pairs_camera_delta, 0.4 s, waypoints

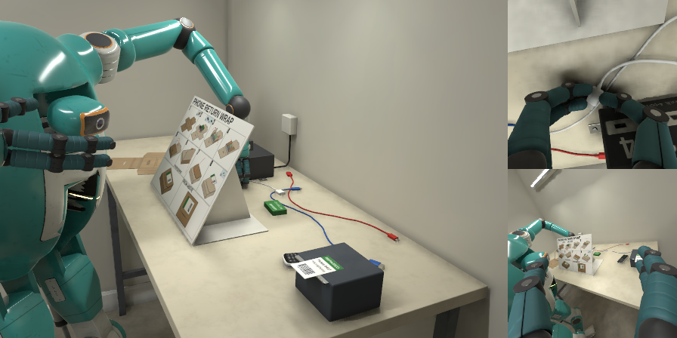R -238 -51 562, 53 -18 83, 79 44 -42, 126, tips 0 -75 146, 12 74 147, -12 74 147. L -42 39 1410, 2 93 38, -21 -37 91, 11, tips 0 17 129, 12 -8 132, -12 -14 131. Base. Camera 497, 1 -95 -32

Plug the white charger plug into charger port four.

R: position x=+0 y=+0 z=+0 | L: position x=+12 y=+5 z=-31 rotation rx=-0.1 ry=+6.5 rz=+2.3 grip=-11 thumb thumb_x=+0 thumb_y=-3 thumb_z=-2 index index_x=+0 index_y=+5 index_z=-2 middle middle_x=+0 middle_y=+2 middle_z=-1 | base forward=+0 left=+0 turn_left=+0.0
